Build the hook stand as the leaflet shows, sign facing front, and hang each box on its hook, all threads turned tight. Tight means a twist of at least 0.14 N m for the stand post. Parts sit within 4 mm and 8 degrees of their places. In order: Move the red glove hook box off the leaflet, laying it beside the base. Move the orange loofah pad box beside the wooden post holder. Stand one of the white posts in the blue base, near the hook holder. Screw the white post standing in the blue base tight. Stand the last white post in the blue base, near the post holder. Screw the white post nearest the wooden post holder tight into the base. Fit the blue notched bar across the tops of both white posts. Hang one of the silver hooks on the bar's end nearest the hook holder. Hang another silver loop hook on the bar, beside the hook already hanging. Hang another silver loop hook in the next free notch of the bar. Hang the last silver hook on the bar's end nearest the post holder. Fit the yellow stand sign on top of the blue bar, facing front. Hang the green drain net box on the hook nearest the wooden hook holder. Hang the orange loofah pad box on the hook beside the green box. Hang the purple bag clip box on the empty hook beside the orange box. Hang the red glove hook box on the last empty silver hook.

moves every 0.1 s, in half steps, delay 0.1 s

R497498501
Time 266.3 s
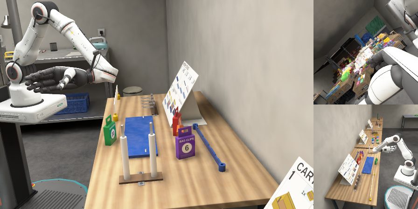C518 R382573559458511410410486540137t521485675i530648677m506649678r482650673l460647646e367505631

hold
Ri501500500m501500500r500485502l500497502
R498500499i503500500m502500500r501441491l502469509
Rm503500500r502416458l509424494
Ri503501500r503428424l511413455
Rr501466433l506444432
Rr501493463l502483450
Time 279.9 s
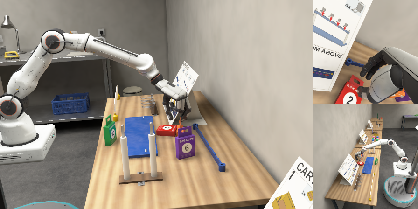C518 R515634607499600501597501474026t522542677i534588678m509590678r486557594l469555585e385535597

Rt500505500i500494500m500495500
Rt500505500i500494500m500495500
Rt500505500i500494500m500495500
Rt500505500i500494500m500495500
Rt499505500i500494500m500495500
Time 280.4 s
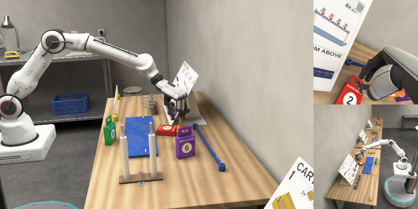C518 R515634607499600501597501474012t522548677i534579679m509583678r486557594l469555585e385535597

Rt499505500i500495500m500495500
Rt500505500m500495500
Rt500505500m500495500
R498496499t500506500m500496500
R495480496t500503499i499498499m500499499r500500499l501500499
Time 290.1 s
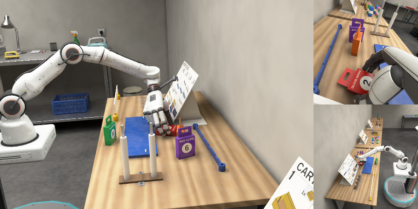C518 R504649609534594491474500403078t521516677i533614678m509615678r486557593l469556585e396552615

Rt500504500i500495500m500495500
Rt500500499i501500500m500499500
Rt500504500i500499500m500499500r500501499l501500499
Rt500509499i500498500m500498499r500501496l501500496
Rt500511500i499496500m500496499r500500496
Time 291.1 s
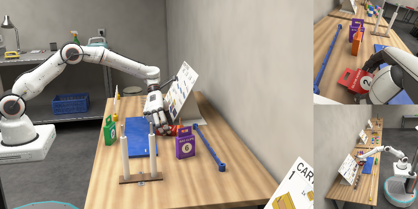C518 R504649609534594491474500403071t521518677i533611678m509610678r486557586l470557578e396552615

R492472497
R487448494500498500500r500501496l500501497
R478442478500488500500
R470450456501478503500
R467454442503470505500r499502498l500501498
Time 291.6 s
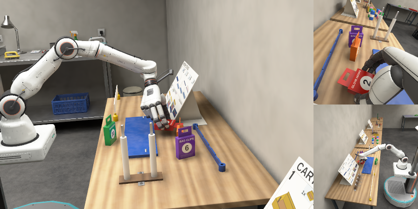C518 R500639604534594494483500401071t521518677i534611678m509610678r486559581l469559573e388541611

R466454438503468505500
R462456437504466506500
R464460439506466508500
R467462442506466508500
R467462442506466506500
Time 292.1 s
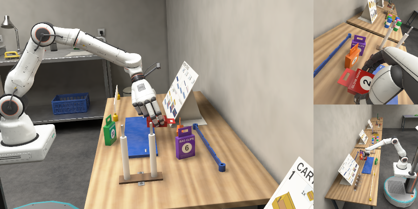C518 R492628589528596509515505401071t521518677i534611678m509610678r486560579l469560572e370525598

R465464442506466506500
R464468444506466506500
R465472448505466504500
R463476447506466502500
R459480446506466500500
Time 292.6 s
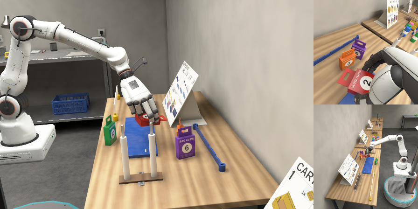C518 R482621575518596523546512412071t521518677i534611678m509610678r486560579l469560572e354518590

R458488450506466500500
R457496454504466499500
R457502454503468497500
R460506457501470496500
R462510462501472496500
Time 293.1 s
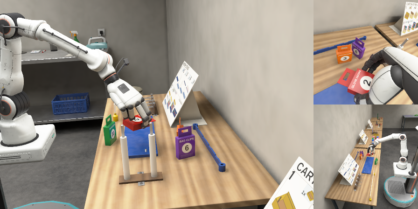C518 R471620563511594532571515431071t521518677i534611678m509610678r486560579l469560572e345516586

R465512465501472496500
R465518465499472496500
R465520465500472494500
R465522467500472494500
R467522466498472493500
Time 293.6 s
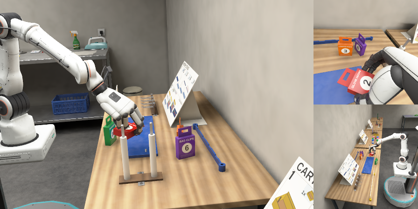C518 R462625554507593535588511453071t521518677i534611678m509610678r486560579l469560572e343516583

R465526465498470493500
R460530461498466493500
R459532459497466490500
R457536458497464490500
R456540456496464492500
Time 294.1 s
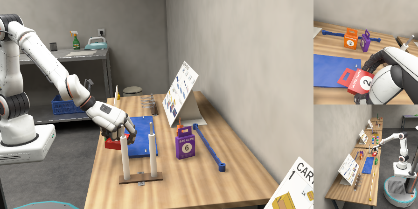C518 R452633543504594535598502482071t521518677i534611678m509610678r486560579l469560572e347518575

R457542454497464495500
R458540456497468497500
R465536465498474499500
R476530477499484502500
R489526490499492502500
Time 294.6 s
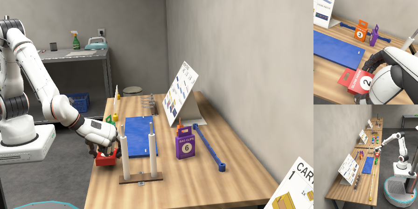C518 R443643533499594534600498508071t521518677i534611678m509610678r486560579l469560572e354523563

R496518499
R499508502
hold
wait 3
R499498502
hold
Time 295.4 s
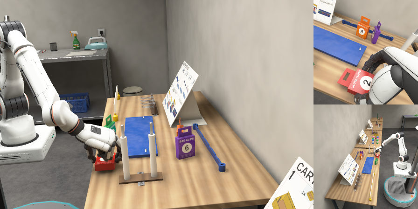C518 R442646532498594534600499509071t521518677i534611678m509610678r486560579l469560572e355523562

R499498502
R499498502
hold
Rt502511499r500501500
R499500502
R503506503502500501500
R505510504506500500500
R505510504506498500500
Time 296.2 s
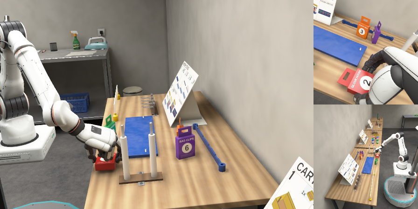C518 R443647533498594535600499509071t523519677i534611678m509610678r486561579l469560572e356524561

R503508503504498499500
R501504503502500501500
hold
hold
Rt500509499m500496499
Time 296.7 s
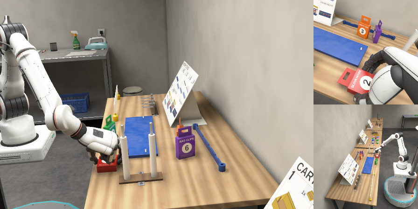C518 R444648533497593537600499509072t522518676i534611678m509611678r486561579l469560572e358525559

Rt500503500i500498500m500499500
Rt500499500i500501500m500501500
Rt500499500
Rt500499500i500502500m500502500
Rt500498500i500503500m500502500
Rt500495500i500507500m500506500r500499501l500499501
Rt500493500i500509500m500509500r500500505l501498505
Rt499496500r500498505l500498504
Ri500503500r500498510l501497508
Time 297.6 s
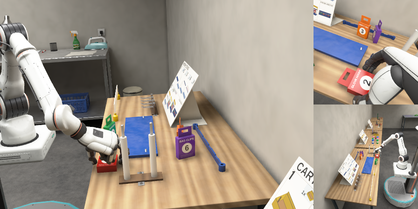C518 R444648533497593537600499509089t522511677i534621678m509621678r486560584l469558576e357525559

R500494500l500499505
R500470494r500499507l500501504
R501442485l501500502
R503432492500506500500r500500502l501500502
R505436504503512499500r500499502
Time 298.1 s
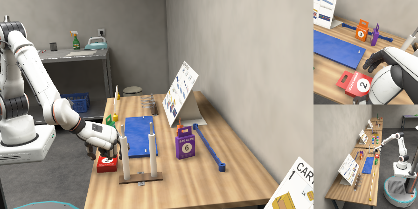C518 R444641531498593537600499509090t521511677i534622678m509622678r486558592l469557582e356524561

R511440523504520499500l500500502
R520436534506530502500l500499502
R524440540505536504500
R527446539503536505500l501499501
R528452535503536505500
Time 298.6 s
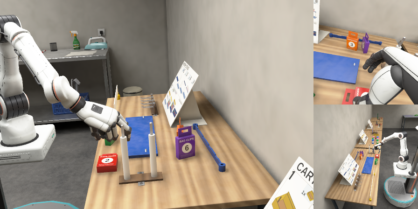C518 R450623540506591540598502480090t521511677i534622678m509622678r486557594l469556584e344517576

R533454532503536505500
R534462531503536505500
R537466529501536503500
R537472527501536503500
R540476526500534500500
